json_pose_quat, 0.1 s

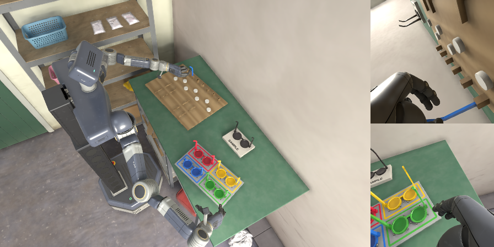R 256 -688 126, 20 71 -67, 84 -48 -26, 96, tips 15 -12 123, 21 106 124, 4 106 125, -13 107 122, -28 104 102. L 688 160 110, 97 -4 -23, 4 100 0, 19, tips 15 -30 124, 24 -64 125, 6 -64 125, -10 -40 66, -21 -39 60. Base. Camera 5 -861 1274, 30 46 -83, 84 -54 0
{"right": {"position": [0.256, -0.688, 0.126], "rotation": [0.298, -0.816, -0.414, -0.273], "gripper": 0.096, "thumb": [0.015, -0.012, 0.123], "index": [0.021, 0.106, 0.124], "middle": [0.004, 0.106, 0.125], "ring": [-0.013, 0.107, 0.122], "little": [-0.028, 0.104, 0.102]}, "left": {"position": [0.688, 0.160, 0.110], "rotation": [0.621, 0.014, 0.784, -0.012], "gripper": 0.019, "thumb": [0.015, -0.030, 0.124], "index": [0.024, -0.064, 0.125], "middle": [0.006, -0.064, 0.125], "ring": [-0.010, -0.040, 0.066], "little": [-0.021, -0.039, 0.060]}, "base": [0.000, 0.000, 0.000]}

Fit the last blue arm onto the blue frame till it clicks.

{"left": {"position": [0.703, 0.163, 0.098], "rotation": [0.621, 0.014, 0.784, -0.011], "ring": [-0.010, -0.040, 0.065], "little": [-0.021, -0.039, 0.059]}}
